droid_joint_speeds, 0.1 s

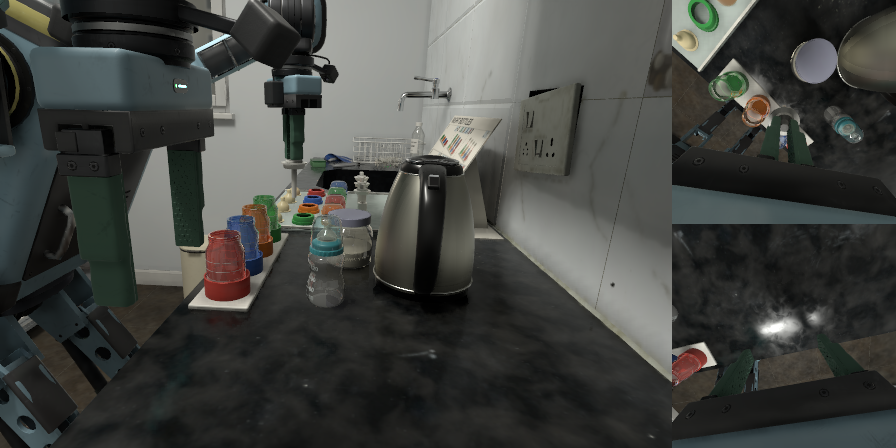R joints 113 81 -71 115 97 -105 35, 402 -431 180, 0 1 -100, -1 -100 -1, 89. L joints 145 16 -103 104 -64 79 -62, 421 17 202, 1 -1 -100, 58 -81 1, 11. Torso joints 415. Base. Camera 534 -680 276, -5 96 -27, 100 6 3

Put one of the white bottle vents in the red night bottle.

[-0.03, 0.00, -0.02, 0.00, -0.01, 0.03, 0.00, 0.19, 0.12, -0.59, 0.04, -0.19, 0.19, -0.15, 0.33, 1.00, 0.009, 0.000, 0.000, 0.00]
